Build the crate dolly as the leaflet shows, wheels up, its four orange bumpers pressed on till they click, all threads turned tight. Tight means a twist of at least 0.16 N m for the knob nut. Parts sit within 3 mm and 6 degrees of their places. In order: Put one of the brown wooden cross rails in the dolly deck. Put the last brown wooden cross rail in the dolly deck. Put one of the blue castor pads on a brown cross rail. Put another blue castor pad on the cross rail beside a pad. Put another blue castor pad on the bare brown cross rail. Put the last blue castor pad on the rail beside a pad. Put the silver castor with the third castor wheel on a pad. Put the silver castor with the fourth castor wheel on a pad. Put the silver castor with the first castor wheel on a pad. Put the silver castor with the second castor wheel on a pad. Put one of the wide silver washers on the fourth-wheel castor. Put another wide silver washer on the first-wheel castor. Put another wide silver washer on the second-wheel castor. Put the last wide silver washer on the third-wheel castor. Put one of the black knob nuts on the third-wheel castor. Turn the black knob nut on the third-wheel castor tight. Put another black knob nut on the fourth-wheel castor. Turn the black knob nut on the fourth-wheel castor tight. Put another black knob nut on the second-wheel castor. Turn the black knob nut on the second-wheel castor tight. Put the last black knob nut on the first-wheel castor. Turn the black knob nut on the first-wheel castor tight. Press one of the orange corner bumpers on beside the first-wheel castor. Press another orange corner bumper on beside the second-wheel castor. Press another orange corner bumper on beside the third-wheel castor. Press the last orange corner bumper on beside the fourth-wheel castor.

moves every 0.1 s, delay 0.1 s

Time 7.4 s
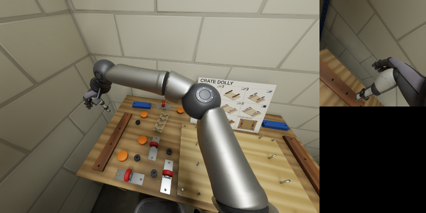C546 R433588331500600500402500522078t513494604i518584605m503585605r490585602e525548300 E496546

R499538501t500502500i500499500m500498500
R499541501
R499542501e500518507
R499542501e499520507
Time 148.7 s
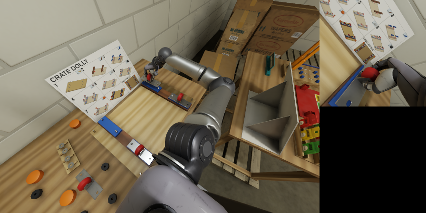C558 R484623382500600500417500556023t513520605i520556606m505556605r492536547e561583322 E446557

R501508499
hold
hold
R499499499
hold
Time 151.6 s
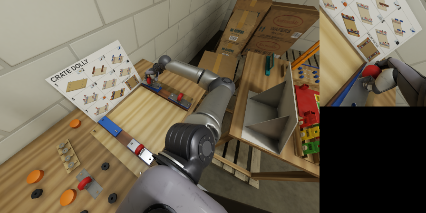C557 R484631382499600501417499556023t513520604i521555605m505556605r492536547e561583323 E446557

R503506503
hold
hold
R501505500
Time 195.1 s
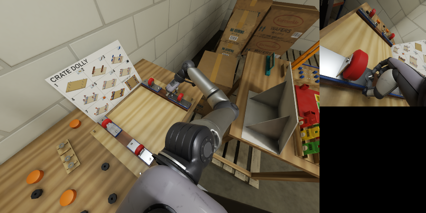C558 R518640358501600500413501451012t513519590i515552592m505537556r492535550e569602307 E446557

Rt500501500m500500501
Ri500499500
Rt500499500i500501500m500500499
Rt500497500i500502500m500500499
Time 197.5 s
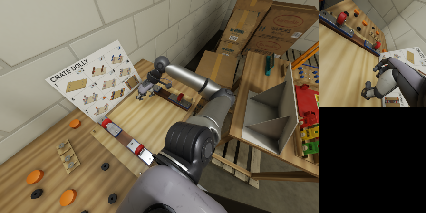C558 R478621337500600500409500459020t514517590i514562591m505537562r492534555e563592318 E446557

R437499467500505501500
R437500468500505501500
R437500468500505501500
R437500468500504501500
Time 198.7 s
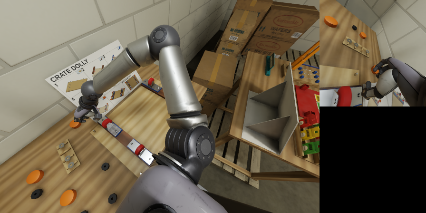C558 R414621304501600500403501474020t514517590i514562591m505537562r492534555e500543327 E446557

R436506467501504501500e438508467
R437515467500504501500e440517465
R439523468500504501500e443526464
R446532471500504501500e450533466
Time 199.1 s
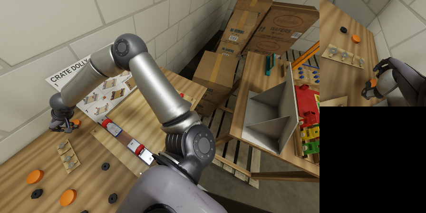C558 R392623293501600500402501479020t514517590i514562591m505537562r492534555e478545316 E446557

R455537476e457538469
R468537483501502502500e469535476
R479534489
R489525495501501501500
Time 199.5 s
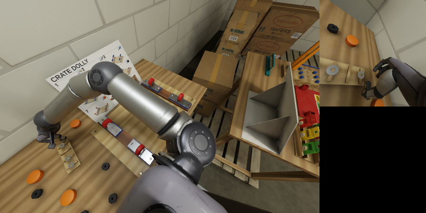C557 R376635284501600499402501483020t514517590i514562591m505537562r492534555e463557306 E446557

R495517498
R498508500
hold
hold
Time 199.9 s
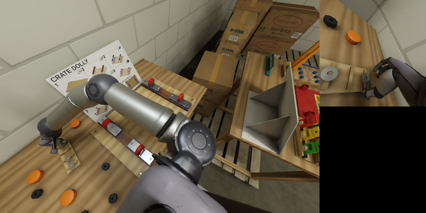C558 R373643283500600500401500483020t514517590i514562591m505537562r492534555e460563303 E446557

hold
hold
hold
R502499499
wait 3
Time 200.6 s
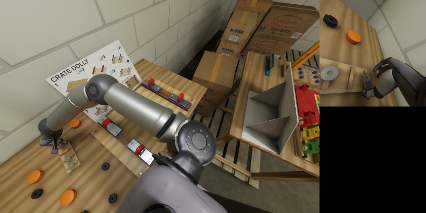C558 R373643283500600500401500483020t514517590i514562591m505537562r492534555e460563303 E446557

R500500500
R500501501
R501506501
R501511500
R501513499
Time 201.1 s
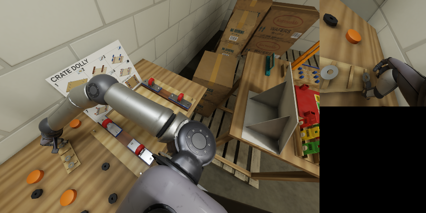C558 R373643283500600500401500483020t514517590i514562591m505537562r492534555e459563303 E446557

R500511499
R500507499
hold
hold
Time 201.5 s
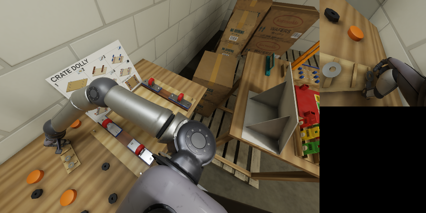C558 R374647283500600500401500483020t514517590i514562591m505537562r492534555e459566302 E446557

hold
Rt500502500i500496500
Rt500503500
Rt501504500i501496500
Ri501496500
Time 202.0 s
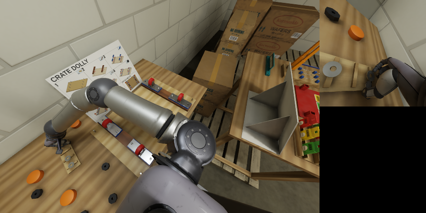C558 R374648283500600500401500483018t513518590i514559591m505537562r492534555e459566302 E446557

Rt501503500i501496500
Ri500496500
Rt500503500i500496500
Rt500499500i499500500
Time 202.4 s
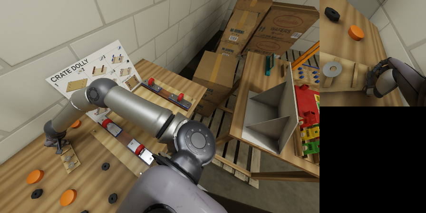C558 R374648283500600500401500483012t514521590i515555591m505537562r492534555e459566302 E446557

Rt500501499i501498499m500500499r500500499
Rt500502499i501497499m500500497r500500497
R500499500t500504499i501496499
R501496499t500503500m500500497
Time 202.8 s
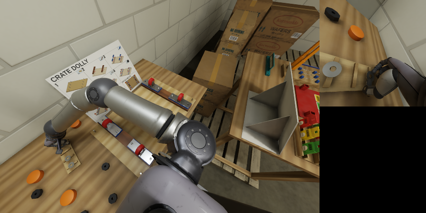C558 R373648283500600500401500483011t514522590i515555591m505537561r492534554e459566302 E446557

R501493499t500501500i500497499m500500497r500500498
R500488499r500501498
R500483500
R500480500
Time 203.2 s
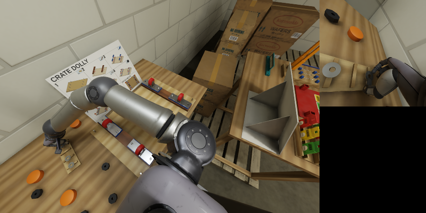C558 R374646283500600500401500483011t515522591i515554591m505537557r492534551e459564303 E446557

R501480499t500502499i501497499
R501485499t500502499i500498500
Rt500503500i500498501m500500506r500499505
Rt500504501i500496501
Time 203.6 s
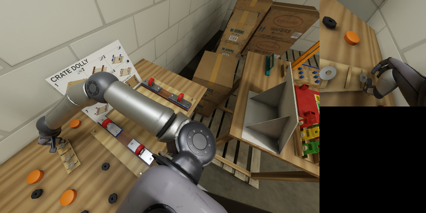C558 R374640283500600500401500483008t515524590i515551591m505537557r492535551e460560303 E446557

R500499499t500504501
Rt500504500i501495500
Rt500503500i501495500
Rt500503500i501495500
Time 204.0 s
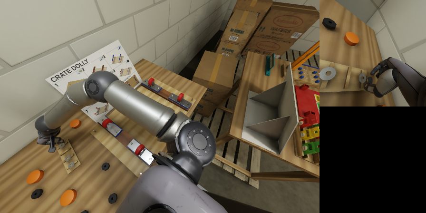C558 R374639283500600500401500483001t515528591i515548592m505537562r492534555e460560303 E446557

Rt500503500i500496500
Rt500504500
Rt500504500
Rt500504500
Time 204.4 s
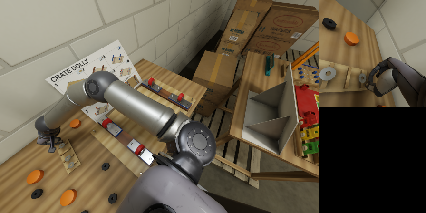C558 R374639283500600500401500483000t515532591i516543592m505537563r492534556e460560303 E446557

Ri500499499
Rt501502498i501497498m500500499r500500499
Rm500500497r500500498
R501500499t500501498i500498498m500500498
R501503499t499496500i499505500r500500499
R501507498t499488501i498515501m500500501r500500501
R500509498t499486500i498518500m500500502r500500502
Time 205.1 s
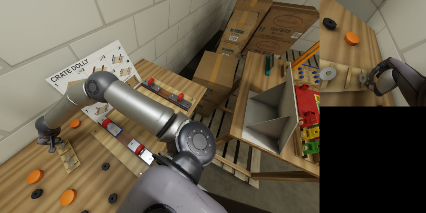C558 R374640283500600500401500483000t515532590i516543591m506537560r492534554e460560303 E446557

R500509499t499487500
Rt500493500
Ri499503500
hold
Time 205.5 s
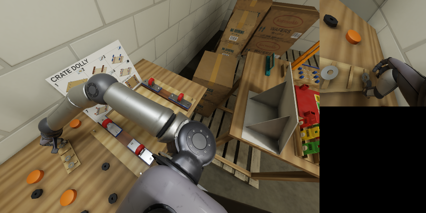C558 R374643283500600500401500483018t513518590i514560591m505537562r492534556e460562303 E446557

Ri500501500
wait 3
R500501499
R500506499
R500511498
